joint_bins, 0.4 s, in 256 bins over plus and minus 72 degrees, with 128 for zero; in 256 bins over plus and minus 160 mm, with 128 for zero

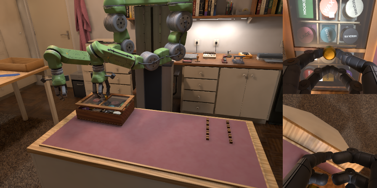R joints 29 -21 91 36 130 135 -114, 444 -400 922, 0 0 -100, -83 -56 0, 0, tips 0 0 147, 18 11 108, -18 11 108, -18 -11 108. L joints -48 9 57 48 117 152 -16, 406 -168 942, 0 1 -100, 100 -2 0, 17, tips 18 15 145, 18 -18 146, -18 -4 146, -18 5 146. Torso joints 713. Base. Camera 1261 340 1374, -87 -29 -40, -30 95 -3

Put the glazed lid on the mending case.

128 128 128 128 128 128 128 0 128 128 128 128 128 128 128 128 128 128 128 128 127 129 127 128 128 128 129 4 128 128 128 128 128 128 128 128 128 128 128 128 128 128 128 128
